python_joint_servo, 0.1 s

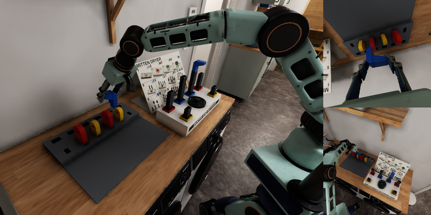R joints -68 44 -9 64 -11 45 34, 429 638 243, 43 31 -85, -58 81 0, 61. Torso joints 425. Base. Camera -171 628 604, 76 -29 -58, -29 -95 9
arm.servo_j([-1.190, 0.767, -0.159, 1.109, -0.200, 0.781, 0.587])
arm.gripper.move(0.061)
torso.move(0.425)
base.move(0.000, 0.000, 0.000)

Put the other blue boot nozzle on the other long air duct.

arm.servo_j([-1.193, 0.769, -0.161, 1.106, -0.202, 0.783, 0.590])
arm.gripper.move(0.052)
base.move(0.004, -0.006, 0.000)
